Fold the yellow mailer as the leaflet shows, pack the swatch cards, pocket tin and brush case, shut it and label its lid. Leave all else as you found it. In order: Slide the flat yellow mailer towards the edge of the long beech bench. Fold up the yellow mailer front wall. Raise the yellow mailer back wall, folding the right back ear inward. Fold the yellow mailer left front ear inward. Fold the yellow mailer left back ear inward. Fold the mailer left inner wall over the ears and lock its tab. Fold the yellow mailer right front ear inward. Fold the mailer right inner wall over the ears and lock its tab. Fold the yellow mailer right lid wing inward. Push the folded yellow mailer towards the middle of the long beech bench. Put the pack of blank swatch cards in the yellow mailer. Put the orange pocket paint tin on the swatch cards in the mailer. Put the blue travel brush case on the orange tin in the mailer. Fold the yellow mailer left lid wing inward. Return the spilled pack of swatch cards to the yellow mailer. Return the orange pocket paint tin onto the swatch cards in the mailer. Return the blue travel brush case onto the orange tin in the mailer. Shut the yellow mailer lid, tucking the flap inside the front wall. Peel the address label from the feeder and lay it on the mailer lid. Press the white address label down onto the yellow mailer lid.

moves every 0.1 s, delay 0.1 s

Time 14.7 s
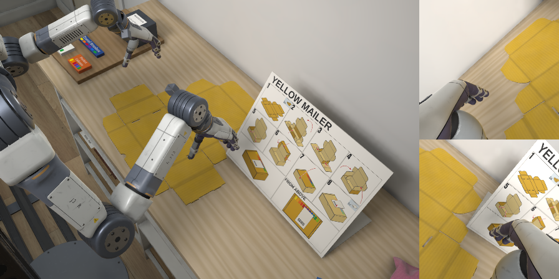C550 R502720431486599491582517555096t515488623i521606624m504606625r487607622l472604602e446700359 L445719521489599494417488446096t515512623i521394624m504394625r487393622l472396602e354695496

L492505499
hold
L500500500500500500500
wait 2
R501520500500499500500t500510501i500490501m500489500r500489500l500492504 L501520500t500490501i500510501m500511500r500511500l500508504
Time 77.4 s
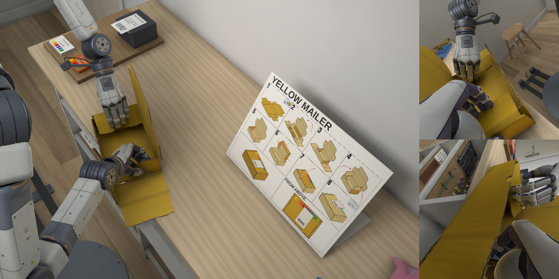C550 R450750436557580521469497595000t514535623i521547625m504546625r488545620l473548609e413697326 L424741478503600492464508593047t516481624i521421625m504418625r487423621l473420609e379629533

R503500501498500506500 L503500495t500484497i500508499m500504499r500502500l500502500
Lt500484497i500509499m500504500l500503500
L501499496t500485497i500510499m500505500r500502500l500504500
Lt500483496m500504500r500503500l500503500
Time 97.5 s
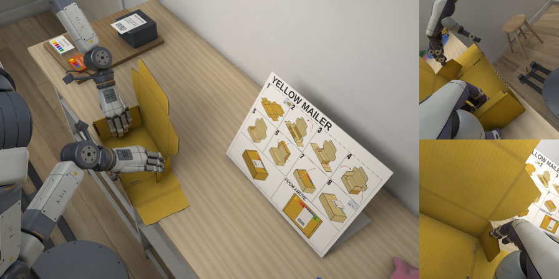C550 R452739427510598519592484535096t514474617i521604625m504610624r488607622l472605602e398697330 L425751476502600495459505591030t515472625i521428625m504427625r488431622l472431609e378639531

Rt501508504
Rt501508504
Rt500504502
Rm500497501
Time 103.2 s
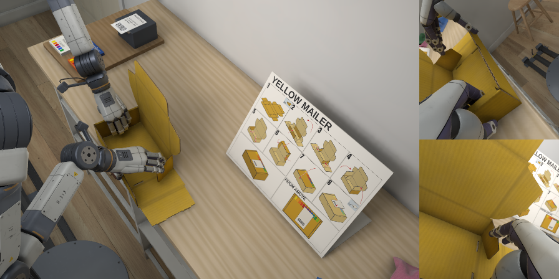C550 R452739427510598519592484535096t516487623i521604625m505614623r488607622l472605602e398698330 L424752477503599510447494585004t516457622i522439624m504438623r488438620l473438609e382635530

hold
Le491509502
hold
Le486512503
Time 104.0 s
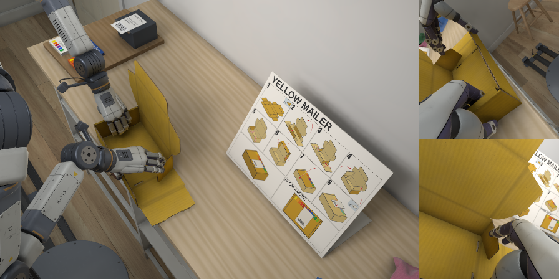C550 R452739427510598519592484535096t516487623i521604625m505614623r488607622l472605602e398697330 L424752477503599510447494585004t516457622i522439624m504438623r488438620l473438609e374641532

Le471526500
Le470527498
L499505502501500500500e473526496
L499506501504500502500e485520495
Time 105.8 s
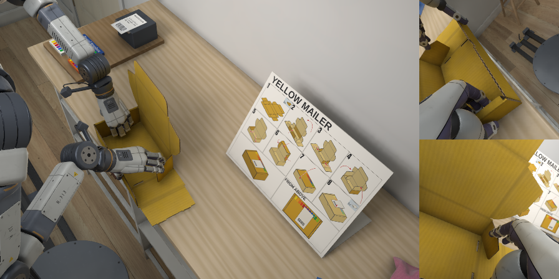C550 R452739427510598519592484535096t516487623i521604625m505614623r488607622l472605602e398698330 L425752476493596527449473582005t517460623i522441623m505440623r488440621l473438609e365656530

Lr500497500l500498500
L501502499r500499500l500498500
L501501498499500500500
L500499499494500498500m500503500r500501500
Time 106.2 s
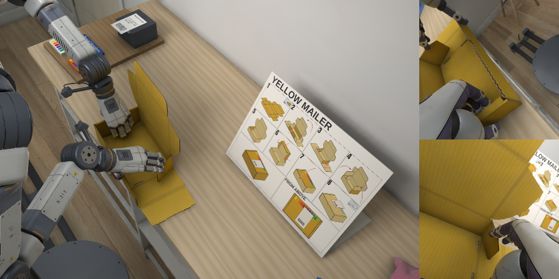C550 R452739428510598519592484535096t516487623i521604625m505613623r488607622l472605602e398698330 L425752476492596527449473582009t517463623i522440623m505438623r488438621l473437609e365656530

L500496501488500496500i500498501
L500494502485499495500t500497499m500503500
L500494503484499495500
L500495503484500495500t500496499i500501500m500503499
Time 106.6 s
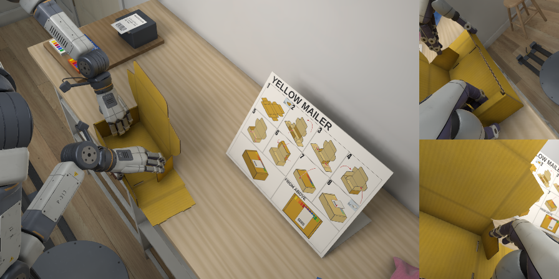C550 R452739427510598519592484535096t515488623i521604625m505613623r488607622l472605602e398698330 L425750475498599511448490585010t516464623i522438624m505439623r488439621l473437609e361654531

L500495503486500495500i500503500m500504499
L500497501491500497500t501496498i500504499m500504498
L501498500i500504499m500504498e496501500
L501499500499500500500t501496498e501498500
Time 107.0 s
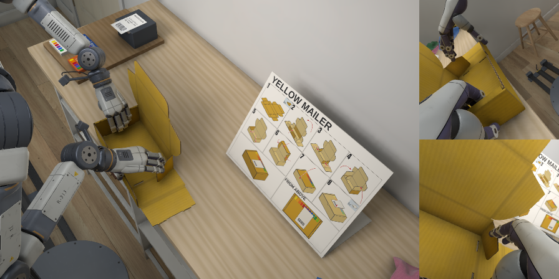C550 R452739427510598519592484535096t514488623i521604625m504613623r488607622l472605602e398698330 L425749476503600494447507585008t516463623i522440624m505441623r488439621l473437609e354655532

Li500503500
Lt501495499m500503499
hold
Lt501494498i500502499
L501502500t500489496i498503499m500499501r500504501l499504500
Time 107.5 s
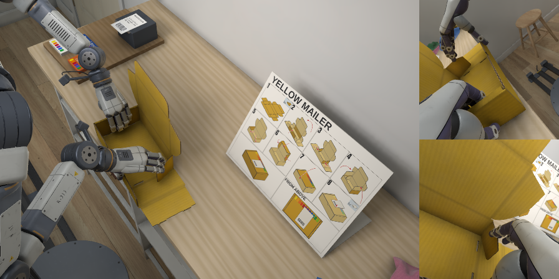C550 R452739427510598519592484535096t515488623i521604625m504613623r488607622l472605602e398697330 L425748476503600494447507585007t517464623i522442624m504442623r488439621l473437609e355655532

L501505500499500501500t502476489i498510496m500503499
L501507500500500503500t504466481i498516493m500506497
Rt501503501 L501507499504500505500t504467482i499517493m500507497r500505498
Rt501504501 L502507498507500507500m500508497r501507497l501502500
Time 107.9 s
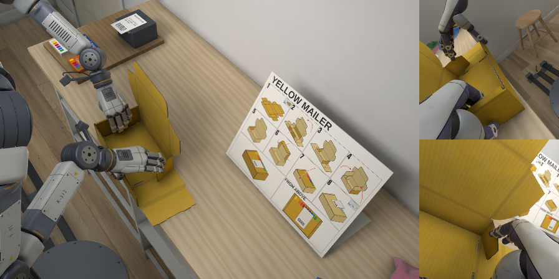C550 R452739428510598519592484535096t515488623i521604625m505613623r488607622l472605602e398697330 L424750476502600493447506585004t516461622i521442624m504441623r488441622l472440609e355656531

Rt500505501 L502505499508500506500i500518493
Rt500503501 L501507499508500506500r501505498e523492499
L500508500508500506500i499516493r500504499l500501500e523492498
L499509501509500506500
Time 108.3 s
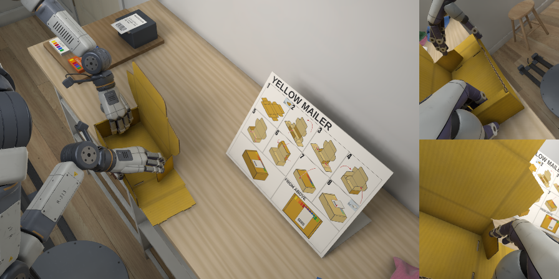C550 R452739427510598519592484535096t515491624i521604625m505613623r488607622l472605602e398697330 L425751476494600503448494585004t516462623i523444624m504443622r488443621l473442609e363652532

L499510501509500506500
L499510502507500505500
L499510503504499503500
L499510504502499502500t504465481m500505499r501504499
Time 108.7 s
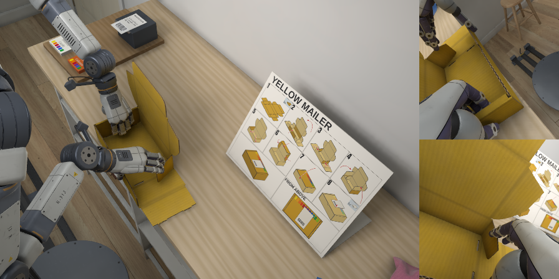C550 R452739427510598519592484535096t515490624i521604625m505613623r488607622l472605602e398697330 L425751475487598514449482584004t516462623i521444623m504444622r488444621l473443609e370650531

hold
hold
L498510504502499502500t503471486i499511496m501503499r500503499
L499511504503499503500t502476490i500508497m501502500r500502499
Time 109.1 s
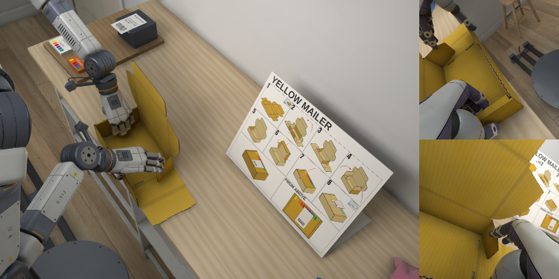C550 R452739427510598519592484535096t515490624i521604625m505613623r488607622l472605602e398697330 L425751475487598515448480583004t516462623i521444623m504444623r488444621l473443609e371649531

L499512504504499503500t502480492i500507498m500501500
L499512504504499503500t501482493i500505499m500500501r500501500
Lt501484494i499504499
Lt501486495m500500501r500501500l500499500
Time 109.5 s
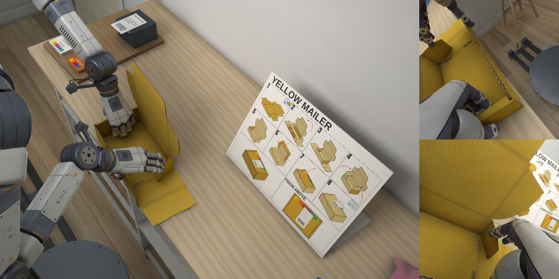C550 R452739427510598519592484535096t515490624i521604625m505613623r488607622l472605602e398697330 L425752475484597519448475582005t516463623i521443624m504442623r488443621l473443609e373650530

Lt501487495i500504499r500501500
Lt500488496i500503499
hold
Lt500488496m500499500
Li500502500
L499506503t500494498i500501500r500501500
L500504500t501500500i500500501m500500501r500501500
L500503499500500499500t500502500i500498500m500498500r500498500l500498500
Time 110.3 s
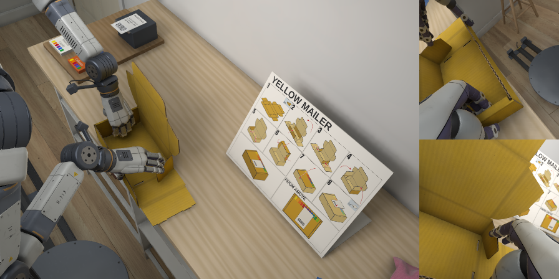C550 R452739427510598519592484535096t515490624i521604625m505613623r488607622l472605602e398697330 L425752475484597519448475582006t516463623i521443623m504442623r488443621l473442609e373650530

L500503498499500497500t500504500i500495500m500496500r500495500l500495500
L500502498498500496500t500507500i500490501m500491501r500491500l500492500
L501501497498501496500t499508500i500486502m500489502r500490500l500491500
L500501498498501496500t499508501i500484503m500489503l500492500
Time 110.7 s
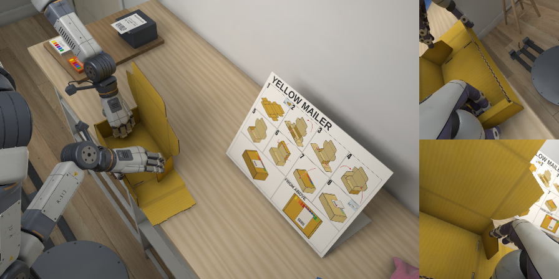C550 R452739427510598519592484535096t515490624i521604625m505612623r488607622l472605602e398697330 L425752475487597518448478582014t516469624i521442623m504439623r488438621l473437609e372651530

L500502498499501496500t499503500i501485502m500491502
L500501499499501494500t500501500i501486502m500493502
L499499500500501490500t500499500i501488502m499494502
L499496501500501486500i500490502
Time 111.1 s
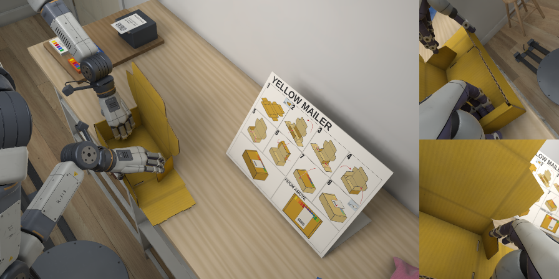C550 R452739427510598519592484535096t515490624i521604625m505612623r488607622l472605602e398697330 L426751473494598516448483583031t515475624i521430624m504429625r488431621l473429609e369651531

L499494501500501484500i500494502m500503500
L499492502500501484500i500503500m500505499
L499492502500501485500i500506499m500503499
L499493501500500484500i500510499m500501499
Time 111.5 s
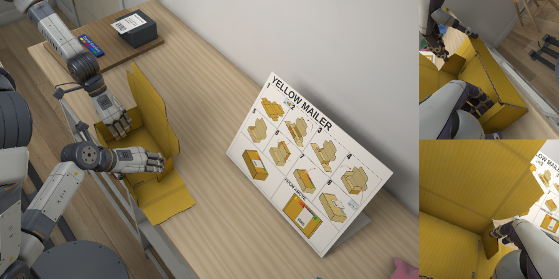C550 R452739427510598519592484535096t515490624i521604625m505612623r488607622l472605602e398697330 L426749474515597516446494584036t515475624i521421627m504428626r488431621l473429609e356654532

L498493501499499482500r500499500
L497493501499499481500t500497499i500502499m500502499r500500501l500502500
L497493501499499481500t501485496i499505498m500505498r500501500
L497495501500499485500t502477493i499510497m500507498r500503499
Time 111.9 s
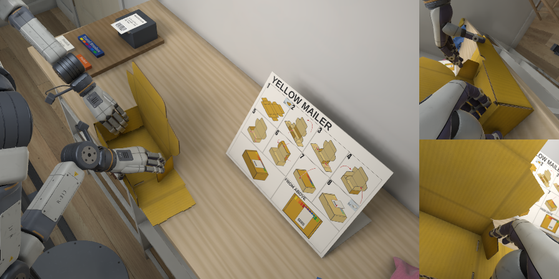C550 R452739427510598519592484535096t515490624i521604625m505612623r488607622l472605602e398697330 L426745474538591516446508584032t515475624i521429626m504429625r487430622l473429609e340661529

L499498501500500492500t502478493i499512497r500504499
Lt502483495i500510498m501505499l500502500
Lt500494499i500504500m501505500r500501500l500503500
Lt500501501i500500501m500502500
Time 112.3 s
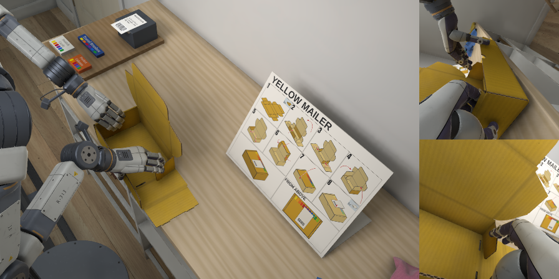C550 R452739427510598519592484535096t514491624i521604625m504612623r488607622l472605602e398697330 L426744474550585516447515584010t516461621i520437623m504435624r488434621l473431609e330665525

Lt499503502i500498501l500503500
Lt499503501m500501500l500503500
Lt499502501i500499500
Ll500502500
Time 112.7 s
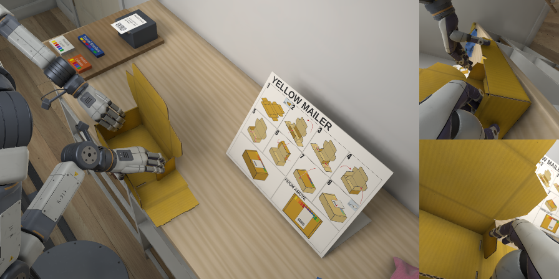C550 R452740427510598519592484535096t515491624i521604625m505612623r488607622l472605602e398697330 L426744474550585516448516584015t515465623i521435625m504436624r488434621l473435609e330665525

Lt499501501i500499501r500499500
Lm500501500
Lt500501500
Lm500501500
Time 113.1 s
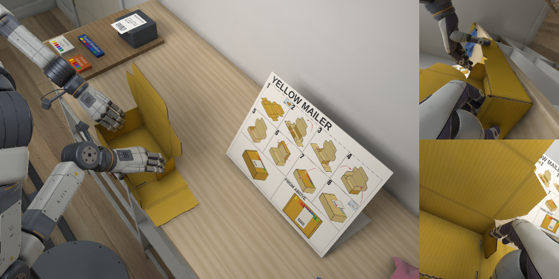C550 R452740427510598519592484535096t515491624i521604625m505612623r488607622l472605602e398697330 L426744474550585516447516584019t515468624i521433626m504435625r487434621l473437609e330665525

Lr500499501
Lm500501500
Li500501499
Lt501491501r500505500l500506500
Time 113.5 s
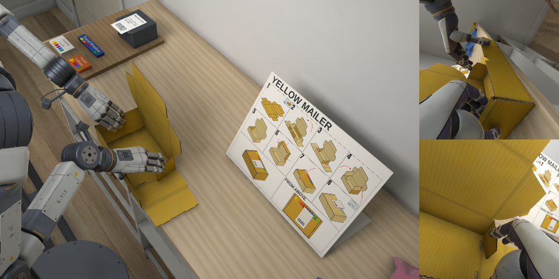C550 R452740428510598519592484535096t515491624i521604625m505612623r488607622l472605602e398697330 L426744474550585516447516584021t515469624i521432626m504435626r487432622l473437609e330665525

Lt501487500i501510499m499509501
Lt500488500
Lt501481496
Lt502478494i500504500
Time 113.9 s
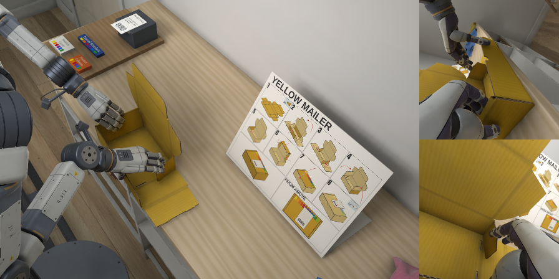C550 R452740428510598519592484535096t515491624i521604625m505612623r488607622l472605602e398697330 L426744474550585516447515584012t514464626i522437626m503438628r487437622l473443609e330665525

Lt502479493m501505498
R500503499 Lt501490496i500501500
Lt499501498r500502499
hold
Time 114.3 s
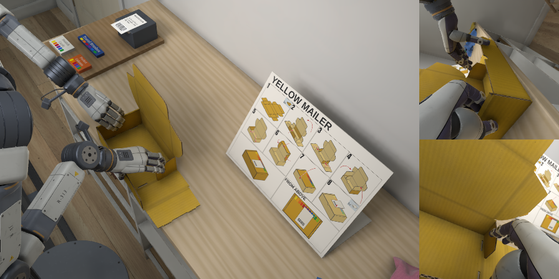C550 R452740428510598519592484535096t515491624i521604625m505612623r488607622l472605602e398697330 L426744474550585516447515584005t514458625i522438626m504438628r487436622l473443609e330665525

Lt499501499
Lt500499499i500503500
Lt500497499i500504500
L499500501t501496499i500505499
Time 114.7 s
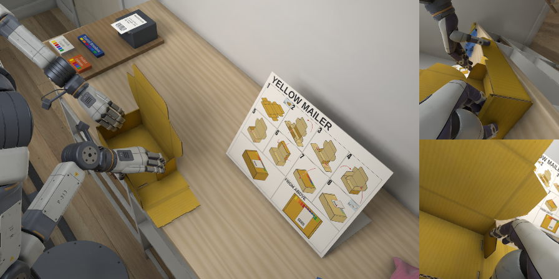C550 R452740427510598519592484535096t515491624i521604625m505612623r488607622l472605602e398697330 L426744474550585516448516584008t513462624i522440626m504440628r487437621l473443609e330665525

Lt501494499i500504499
L500501501t501493499
L500504501t502492498
L500505500
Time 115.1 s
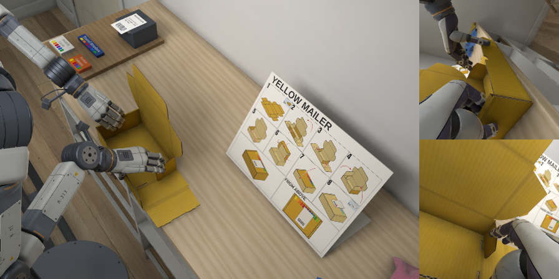C550 R452740427510598519592484535096t515491624i521604625m505612623r488607622l472605602e398697330 L426744474550585516447515584006t513461624i522441626m504440628r487437621l473443609e330665525

L500506500t501499499
L500508500r500500501
L500509500
L500508501t503496499l500500501
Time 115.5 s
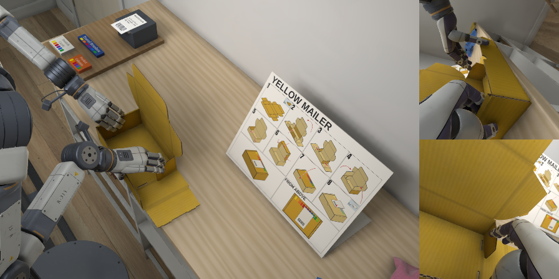C550 R452740427510598519592484535096t515491624i521604625m505613623r488607622l472605602e398697330 L426745474551585516448516584006t513462624i522442626m504441627r487438621l472443609e330666524

Lt504494499
Lt504491499r500500499l501503500
hold
hold
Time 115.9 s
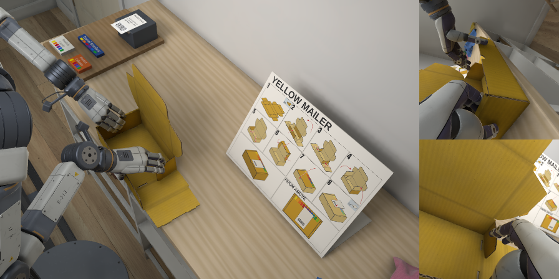C550 R452740427510598519592484535096t515491624i521604625m505613623r488607622l472605602e398697330 L426746474551584516448516584006t513463625i522442626m504442627r487437622l470441610e330666524

Lt502497499l504503498
Lt503496498l505504498
L500505501499499502500t503494496l506505497
L499506501497499504500t504492495l506508497
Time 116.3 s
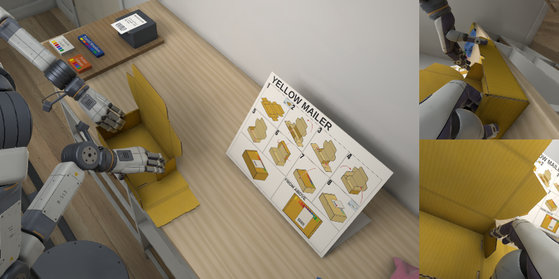C550 R452740427510598519592484535096t515491624i521604625m505613623r488607622l472605602e398697330 L426746474551584516448516584006t514463625i522442626m504442627r487437621l471441609e330666524

L499508501496500506500t504490495l506510496
L498509501496500507500t505487496l505511497
L497510501495499508500
L497511501495499509500t502496501l500501501
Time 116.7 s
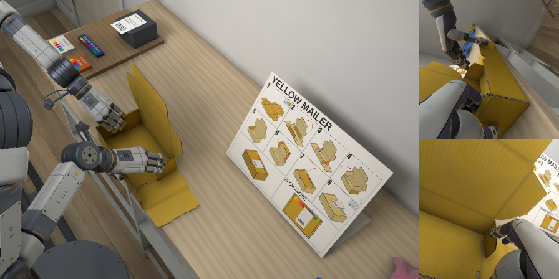C550 R452740427510598519592484535096t515491624i521604625m505613623r488607622l472605602e398697330 L427746473547588513448516584007t513464624i522443626m504443627r487437621l472442609e335664527

L498511502495499508500t504493501i500503499l500503500
Lt505491501l500506500
L499505502t505487499l501509498
Lt505484496l503511497
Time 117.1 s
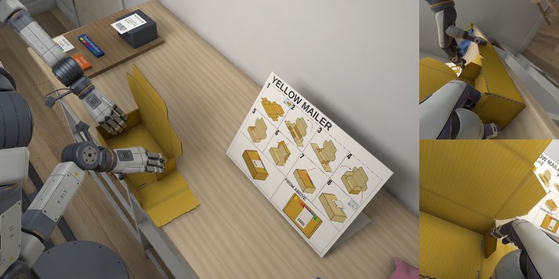C550 R452740427510598519592484535096t515491624i521604625m505612623r488607622l472605602e398697330 L426748473540591509447515583006t515464626i522444625m504443627r487437621l471441611e341660529

Lt505484495l504510496
Lt503495497l506510496
hold
L498504502t501496498i500497500m500497500r500496500l498498500
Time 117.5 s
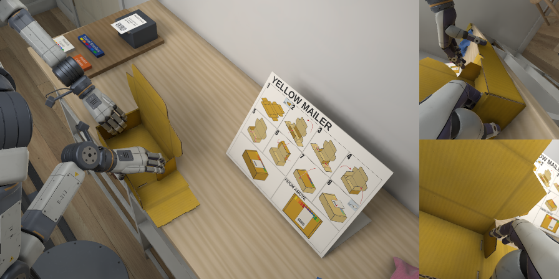C550 R452740427510598519592484535096t515491624i521604625m505612623r488607622l472605602e398697330 L426748473540591509447515583007t515465626i523444625m504443627r487437621l473442610e341660529

Lt501492496i500492500m500491500r500493500l498488501
Lt501488495m500492499l499486501
Lt502487494i499492499m500492500l500485500
Lt502488496i500492499m500498500l498491500
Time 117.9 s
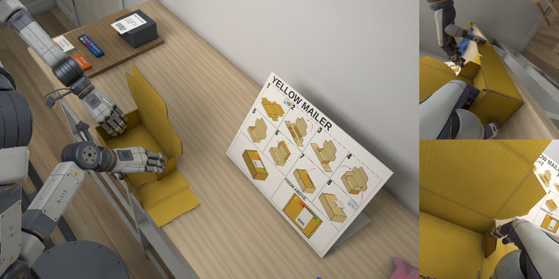C550 R452740428510598519592484535096t515492624i521604625m505612623r488607622l472605602e398697330 L425749474539592509446515583010t515460623i523436625m504435626r487431621l471430611e341660529

Lt501491498m500501501l498499500
Lt500494500i502498500m500505501l498504500
hold
hold
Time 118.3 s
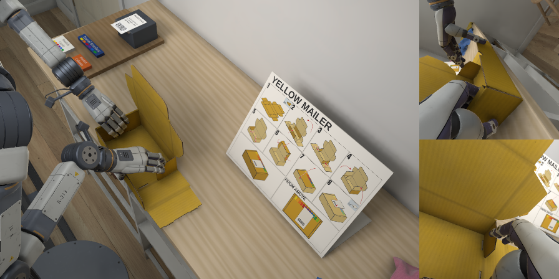C550 R452740427510598519592484535096t515492624i521604625m505612623r488607622l472605602e398697330 L425749474539592509446515583010t516456623i523430625m504433628r487430621l469427611e341660529

hold
hold
L501497500501499498500
L501493501503499496500
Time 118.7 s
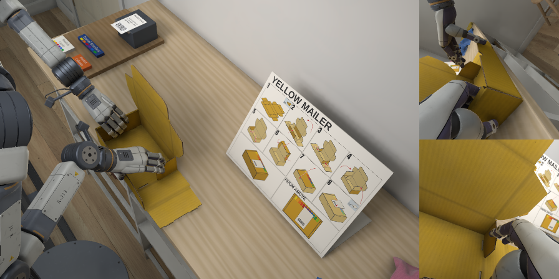C550 R452740427510598519592484535096t515492624i521604625m505612623r488607622l472605602e398697330 L425749474539592509446516583010t516457624i524430625m504434628r487430621l469428611e341660529

L501490501504499495500
L501490502505499495500
L500490502504499495500
L500490502504499495500t498507501i499506501m500503498
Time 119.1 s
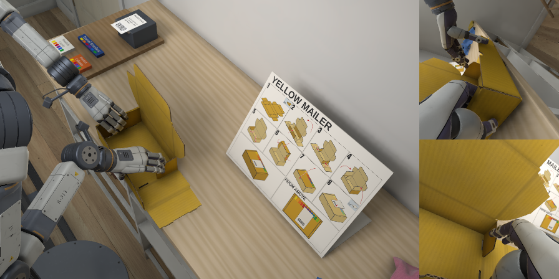C550 R452739427510598519592484535096t515492624i521604625m504613623r488607622l472605602e398697330 L426745474545588514446514583009t516455623i524430625m504434629r487430621l469428611e335663527

L500493502t496512502m500504497r500501500l501502500
Lt495515501l501503500
Lt497510500m500505496l500501500
Lt500498500i499503499
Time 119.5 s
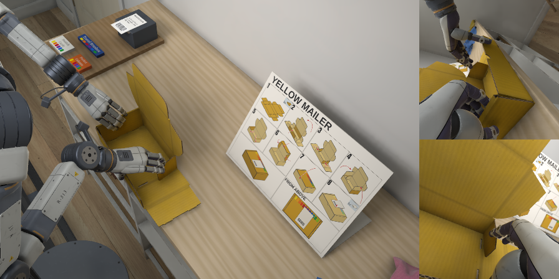C550 R452740427510598519592484535096t515492624i521604625m505612623r488607622l472605602e398697330 L426743475548586517446514583018t512468625i523435626m504436627r487431621l470430611e331664526

Lt502493500i499504499m500505498
Lt502492499i499504498m501504500l500499500
Lt502495499m501503502
R500500500500500500500 L500500500t502495499i500503498m501502502
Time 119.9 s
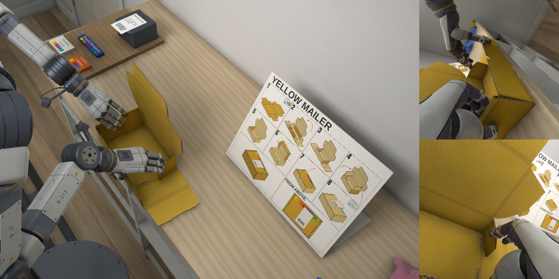C550 R452740427510598519592484535096t515491624i521604625m505612623r488607622l472605602e398697330 L426743475548586517446514583012t513464625i522437625m504438626r487431621l469429611e330664526

Lt502492498i501502499m500501502
Lt502489497i501501500m500499501
Lt503485496i501500502m499498501
Lt503483495i500502502m498498499
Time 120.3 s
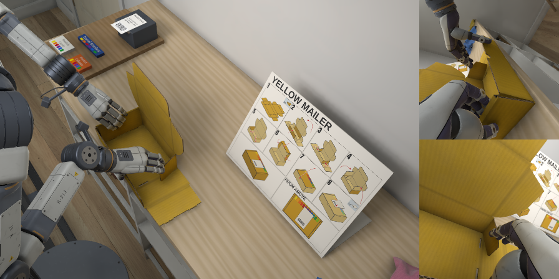C550 R452740427510598519592484535096t515492624i521604625m504608625r488607622l472605602e398697330 L426743475548586517445514583010t514461624i524436625m505436629r487431621l469429611e330664526

Lt503485494i499503501m498498498
hold
hold
R501501501 L500500501
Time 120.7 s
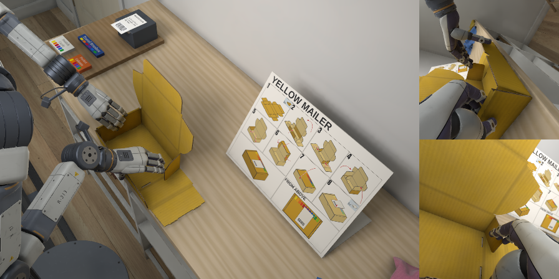C550 R452740427510598519592484535096t515492624i521604625m504608625r488607622l472605602e398697330 L426743475548586517446514583006t515453622i524433627m503432627r487431621l469429611e330664526

R501502501 L500500501500501499500
hold
hold
hold
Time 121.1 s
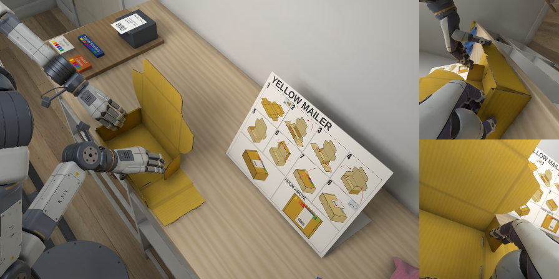C550 R452740428510598519592484535096t515492624i521604625m504608625r488607622l472605602e398697330 L426743475549586516446515583006t515453622i524433627m502432627r487431621l469429611e331664526

hold
hold
L499499500
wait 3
Lt497515504i500500499m503508499l503513499
Lt496521505i500498499m503511499l503514498
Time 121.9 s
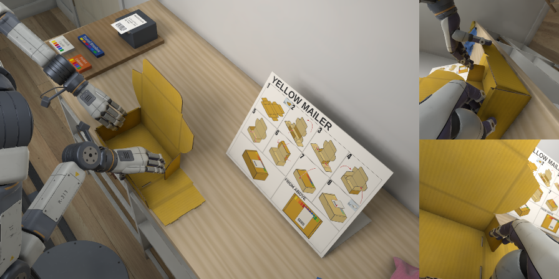C550 R452740428510598519592484535096t515492624i521604625m504608625r488607622l472605602e398697330 L426743475549586517446515583006t515453622i524433627m503432627r487431621l469429611e330663526

Lt495524504i500497499m504511499l504514497
Lt497514501i499500498m501510498l505513496
Lt501495499i499504499m500505499l505512495
Lt502486498m497498499l505512494
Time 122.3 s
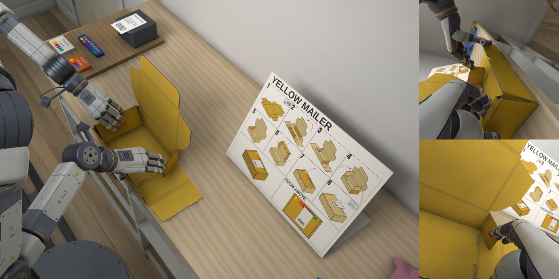C550 R452740428510598519592484535096t515492624i521604625m504608625r488607622l472605602e398697330 L426742475549586516446515583025t511477626i523432625m506443626r487431621l475448607e330663526

Lt503484498i500503500m496491500l505512493
Lt505476494m496492499l504510493
Lt506471491i501502500m496491499l503507494
Lt506470489i500505500m499496501l502504495
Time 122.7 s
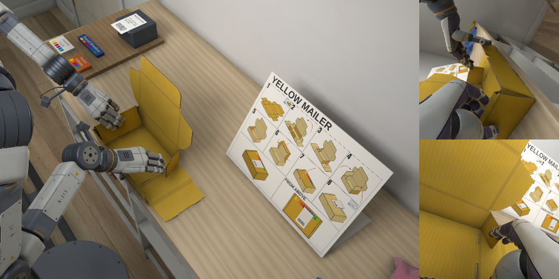C550 R452740428510598519592484535096t515492624i521604625m504608625r488607622l472605602e398697330 L426743475549586517446515583015t513463625i523432626m502435626r487431621l481462598e330663526

Lt506474489i499512498m502500502l501503496
Lt504481491i498515497m505508501l501502496
L500500500t502488494m505508502l500502496
hold
